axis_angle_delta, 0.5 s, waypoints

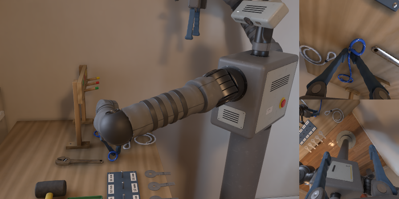R 340 0 537, 0 0 -100, 41 -91 0, 124. L 441 365 27, 16 -27 -95, 38 91 -19, 8. Camera -407 1001 704, 66 -66 -37, -69 -72 4

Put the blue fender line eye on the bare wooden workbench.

right position: 0.0 0.0 0.0
left position: 0.0 -0.1 -0.8; rotation: 0.11 -0.36 0.93 0.2; gripper: 4.5
